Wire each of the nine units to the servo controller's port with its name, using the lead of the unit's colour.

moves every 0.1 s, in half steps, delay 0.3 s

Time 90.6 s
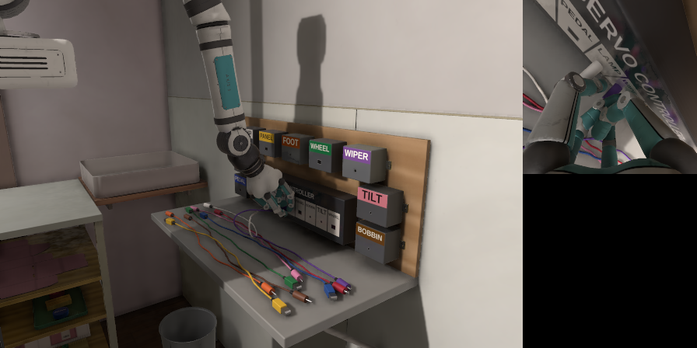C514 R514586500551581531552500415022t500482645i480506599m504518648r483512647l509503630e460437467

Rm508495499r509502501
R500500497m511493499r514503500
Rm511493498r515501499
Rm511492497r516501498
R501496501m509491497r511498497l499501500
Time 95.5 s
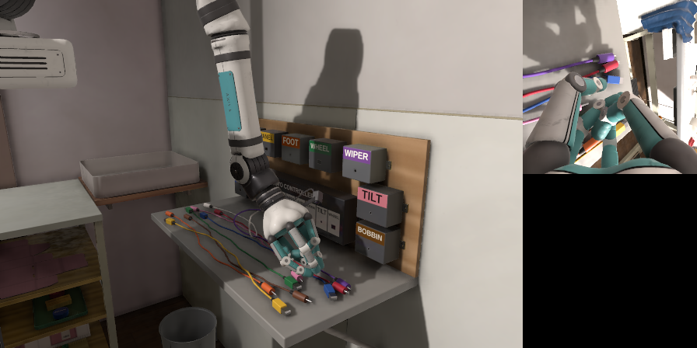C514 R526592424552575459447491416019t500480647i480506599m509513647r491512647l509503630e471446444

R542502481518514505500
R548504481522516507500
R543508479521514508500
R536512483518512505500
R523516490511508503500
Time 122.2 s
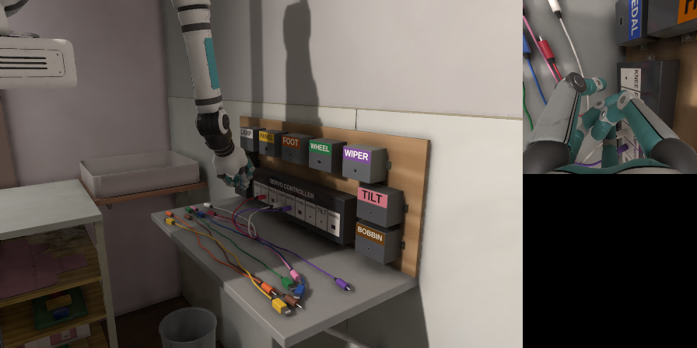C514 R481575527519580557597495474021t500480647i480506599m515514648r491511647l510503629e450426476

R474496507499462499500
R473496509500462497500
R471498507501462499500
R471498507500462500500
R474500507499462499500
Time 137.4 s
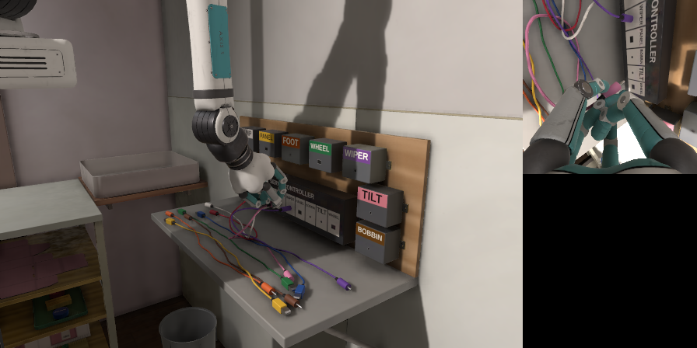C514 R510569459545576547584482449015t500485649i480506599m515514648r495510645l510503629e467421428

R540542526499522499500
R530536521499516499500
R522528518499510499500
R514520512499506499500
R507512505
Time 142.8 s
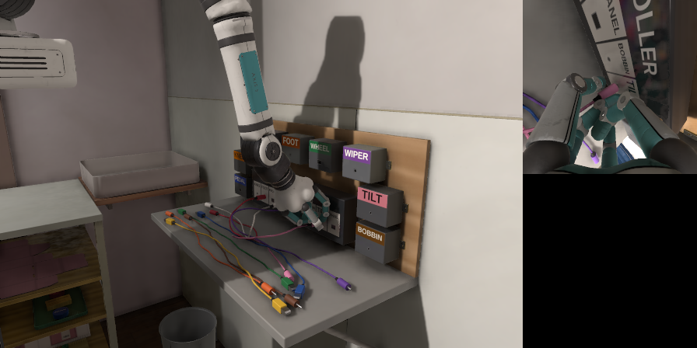C514 R532585471552578535572482433026t500477649i480506599m510517645r487517644l510503629e470439442

R501496501501500501500m508501502
R499498501505510506500m509502502
R497502500508520509500m510503503
R496502498511524512500m508504503
R494504497512524513500m505506502
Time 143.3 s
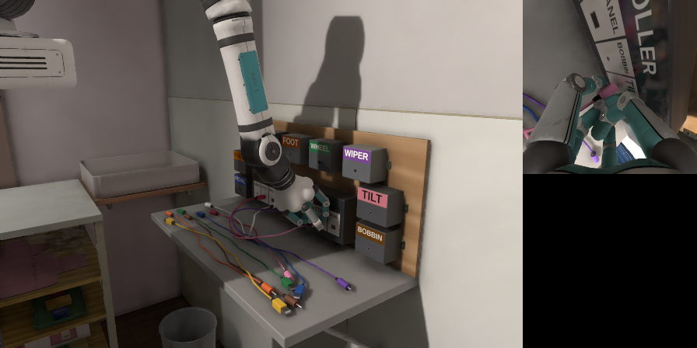C514 R533585471552578534572482433026t500477649i480506599m510515646r487517644l510503629e470439443

R494504497514524512500m500507502
R494504497512524510500m496505500
R494500497507514507500t500502499m493500499r500500501
Rt500504498m496497498r501500501
Rm498496499r501499501
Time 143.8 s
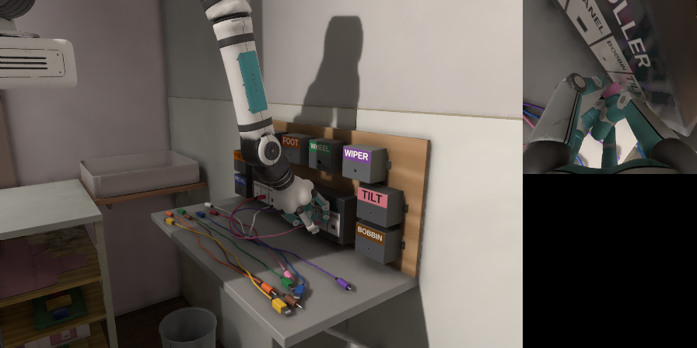C514 R532586471551580532557496418031t500477649i480506599m518519648r487517644l510503629e470439444

Rt500504499m500497499r501499501
Rt500504501m499496500r503497500
Rt500511495r504495497
Rt500514492m498497500r505494497
Rt500515491m498497500r504494497
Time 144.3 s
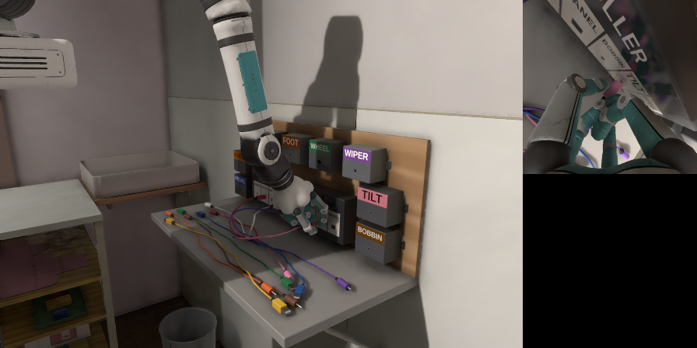C514 R531587471550581531552500415025t500481647i480506599m512518647r488516645l510503629e470439444

Rt500514490m498497500r504494497
Rt500514490l498500501
Rt500514489m499496500
Rt500512493l497500502
Rl496500503
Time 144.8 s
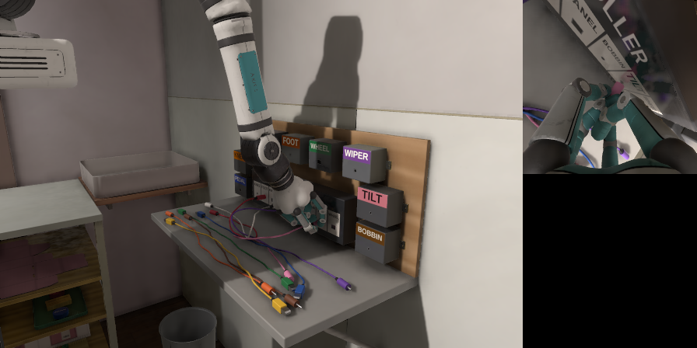C514 R531587471550581531552500415014t500490644i480506599m511516648r491514645l510503629e470439444

Rm500494499l496499504
hold
hold
R499498501l501500500
R500498506
R502498509l502499500
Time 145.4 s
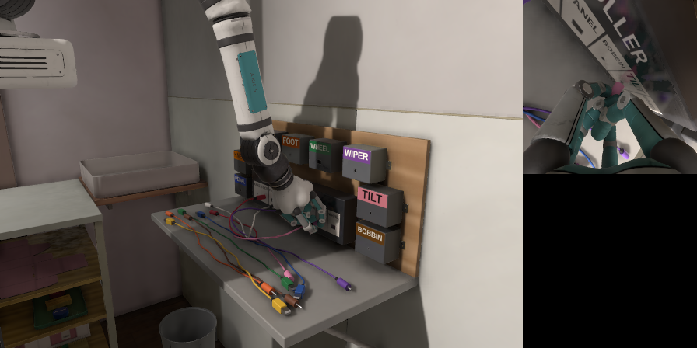C514 R531587471550581531552500415014t500491645i480506599m510515650r490514645l509503630e470439444

R505496509m500493498
R509496510t500510493r506492495l500500499
R512496510501500499500t500509494l499501500
R515496511
R515496511
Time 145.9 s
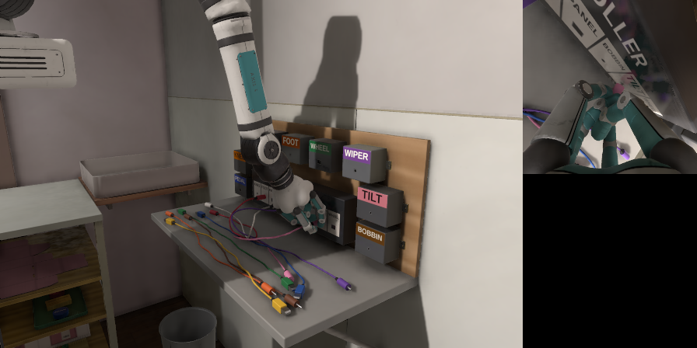C514 R531587472550581530552500414014t500493643i480506599m509517650r489515646l510502630e470439444

R515494511
hold
hold
hold
Rt500511494m499490497r507495500
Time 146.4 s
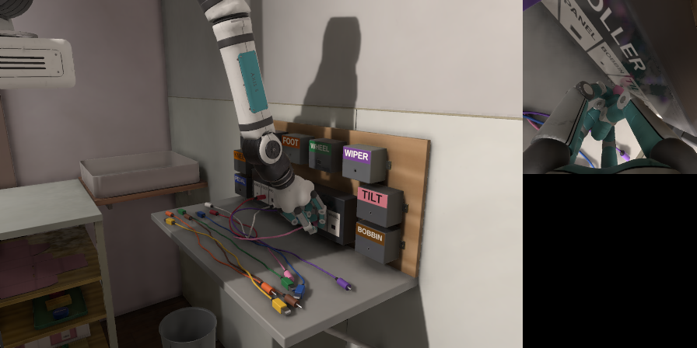C514 R531587472550581530551501414015t500494642i480506599m507518650r486514646l509503630e469439445

Rt500525481m494482491r509492497
hold
Rt500524480m496481491r508491495
Rt500524480m498480492r508491496
Rt500524480m499480492r507492497
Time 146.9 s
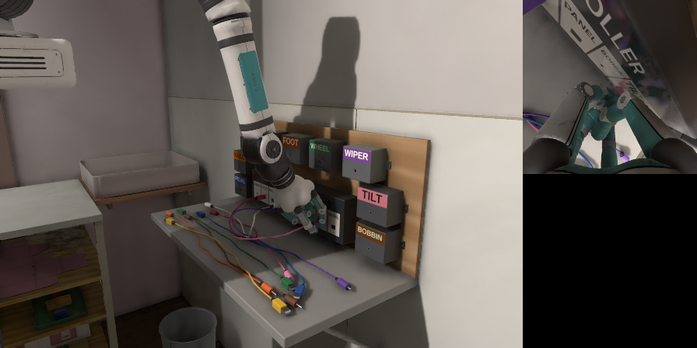C514 R532587473550581531552501414014t500497641i480506599m504521650r486516648l509504629e469439445

Rm500479492
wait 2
R518494502
R522492507
R525492510
R528492510
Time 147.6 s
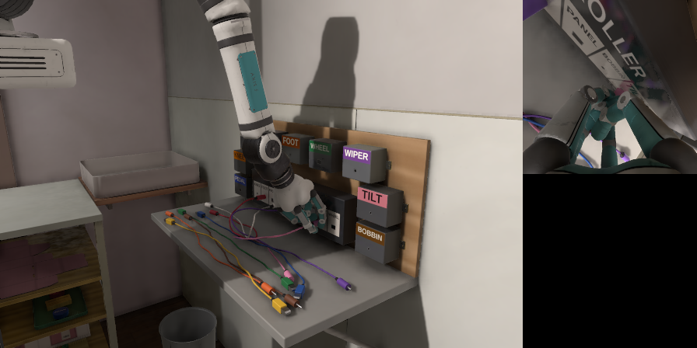C514 R531587474550581531552501414014t500500641i480506599m504522650r486517650l509506629e469439446

hold
R528492507
hold
hold
R529492511
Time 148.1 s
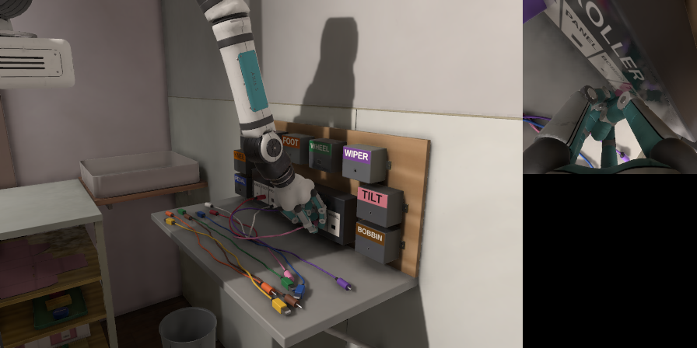C514 R532587474549582530551501414016t500501640i480506598m502524650r485517650l510506628e469439446

R533492516
hold
R532490511
hold
hold
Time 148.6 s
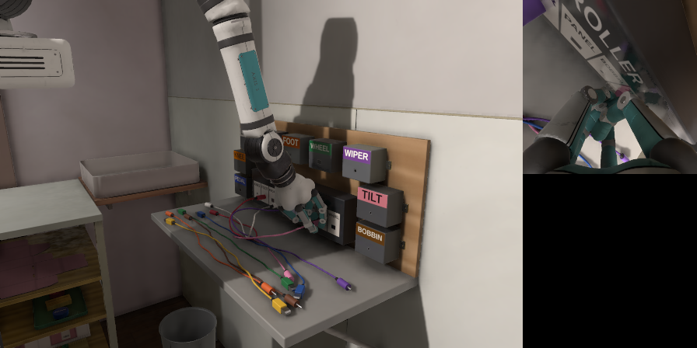C514 R532587475549582530551501414017t500502639i480507598m501524650r484516650l510507627e469440447

R522492504
R513492499
R506492495
R500494492
R500494492
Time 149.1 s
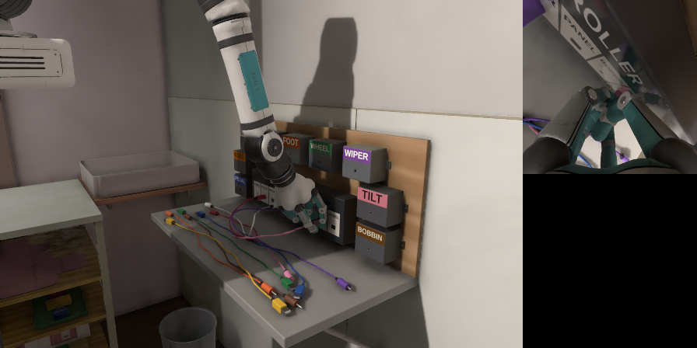C514 R532587475550581530551501414017t500502639i480506598m501524650r484516650l510507628e469439447

R500494492
R500494492
hold
hold
Rt500487507m516499501r501505499
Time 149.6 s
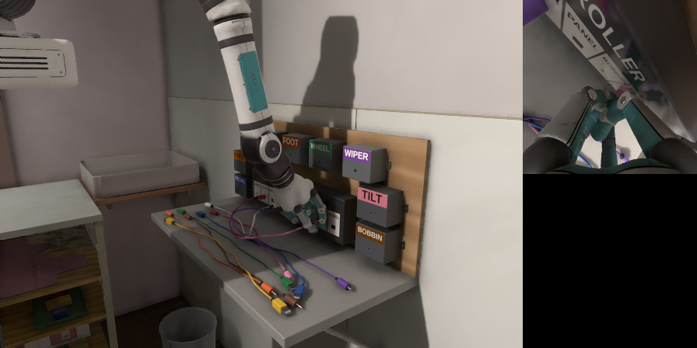C514 R532587475550581531552501414017t500502640i480506598m503525650r485517651l510507628e469439446

Rt500486504m516499500r500510499
Rt500486504m516499500r501511499
Rt500485504m516499499r501508499
Rt500487503m514496498r502495497l500499500
Rt500491503m511493497r502491497
Rt500496502m506489495r501491498
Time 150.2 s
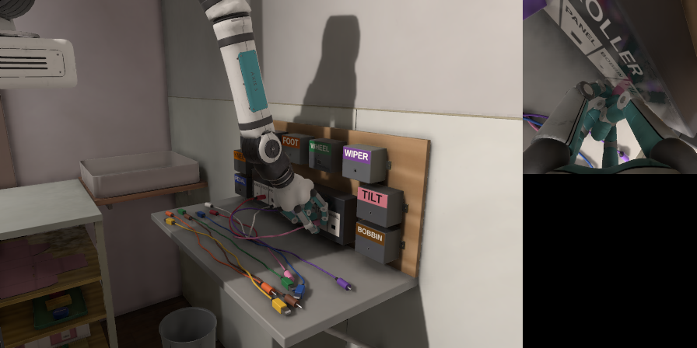C514 R532586473550581531551501414027t500490644i480506598m513522650r486524649l509504630e469439445

Rm500488496r501495499
Rm495491499r501496500
Rm490497500r502494499
Rm486500500r505493498
R497502503m486504500r508492496
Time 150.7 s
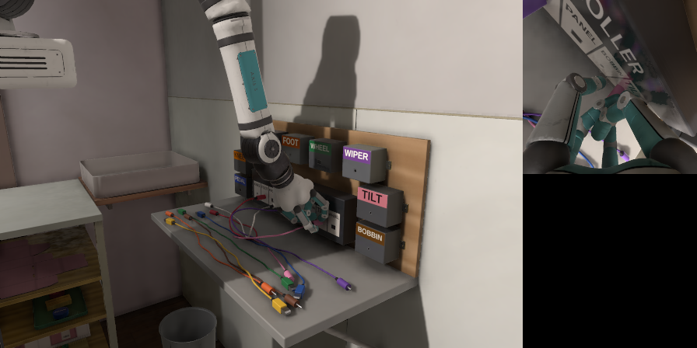C514 R532586473550581531551501414028t500477649i480506598m517512644r486518647l509503630e469438445

R496502501m488507501r511492494
R500496492m490509501r514492493
R504484480m498507500r514494493
R500468476500508500500m506501500r512496493
R490464477499518501500t500502499m508496499r501501499
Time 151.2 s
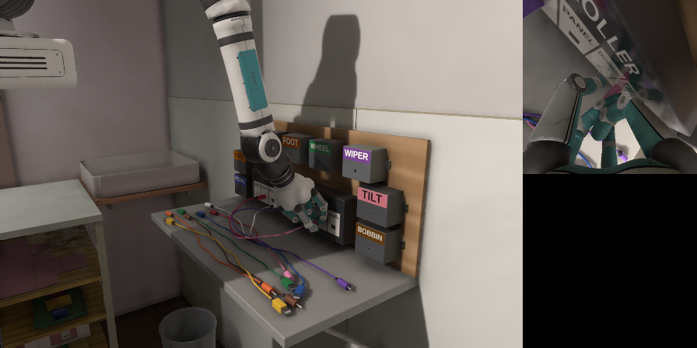C514 R532586473551580531551500414026t500477649i480506598m506516647r486517648l509503630e469438445

R489472483497520500500t500503498m507494499r493505503
R493488490499512499500t500503498r490505505
R497498497500504500500t500502499r493504504
Rt500501499
R499498499r498501501
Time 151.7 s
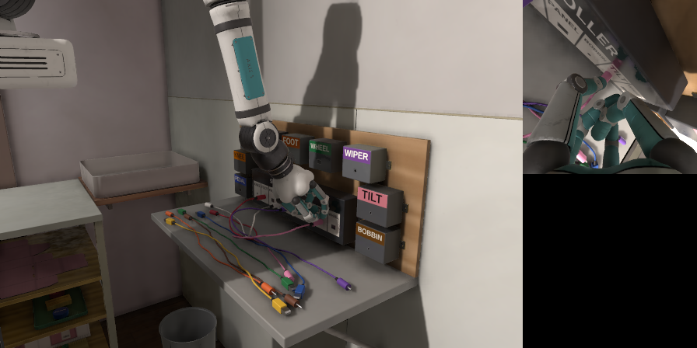C514 R531579468554581524542500409021t500480648i480506598m511518647r494513643l509503630e468431444

Rt500501500
R495494494499508499500
R491488487497520500500
R487484480497530500500
R483486475497536500500
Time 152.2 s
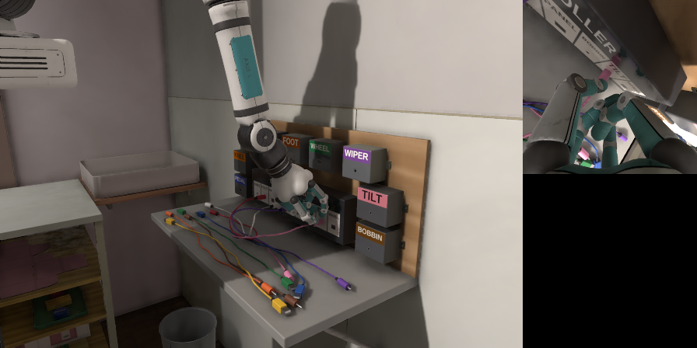C514 R531579468554581524541500409023t500481647i480506598m512517647r488516646l509503630e468431444

R483490472496538498500
R484490471496538498500
R486492472497538500500
R484494471497538500500
R484494471497540500500
